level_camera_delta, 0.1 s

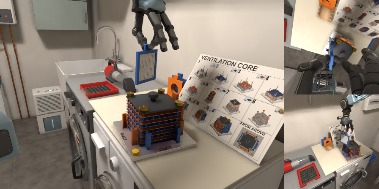R 23 72 699, 5 100 -4, 73 -7 -68, 3, tips 0 -14 175, 30 100 175, 0 13 177, -30 95 176. Base. Camera 402, 1 36 93, 100 -3 0

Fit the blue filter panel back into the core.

R492510485499537500497t500519490i500500500m500468482r500500500 B500500500
